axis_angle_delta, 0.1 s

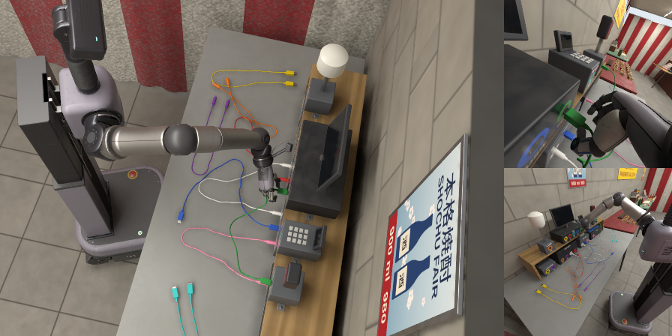R 578 -351 224, 43 -24 -87, -42 -91 4, 17, tips 14 19 90, 14 59 92, 5 36 63, -9 34 55. Base. Camera 254 -946 1816, 15 40 -91, 98 -21 7

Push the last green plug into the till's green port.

position: 0.0 0.1 -0.4; gripper: 1.0; thumb: 0.1 0.5 0.0; index: 0.1 -0.5 0.0; middle: 0.0 0.0 0.0; ring: 0.0 0.0 0.0
base: 0.0 0.0 0.0
